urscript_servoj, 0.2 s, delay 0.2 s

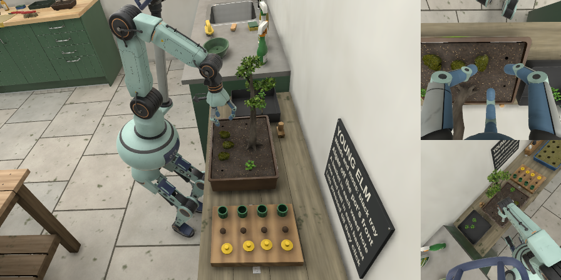R joints -6 -10 123 0 53 -77, 328 40 169, 6 3 -100, 12 99 4, 56, tips 0 -36 147, 31 18 147, -31 18 146. Torso joints 160. Base. Camera 772 -783 911, -39 62 -68, 89 43 -12
servoj([-0.1072, -0.1812, 2.1460, 0.0051, 0.9167, -1.3493])
rq_move(155)
set_thumb([0.000, -0.036, 0.147])
set_index([0.031, 0.018, 0.147])
set_middle([-0.031, 0.018, 0.146])
set_torso([0.160])
set_base([0.000, 0.000, 0.0000])

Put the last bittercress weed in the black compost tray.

servoj([0.2203, -0.0681, 2.0107, 0.1006, 0.9518, -1.7220])
set_middle([-0.031, 0.018, 0.147])
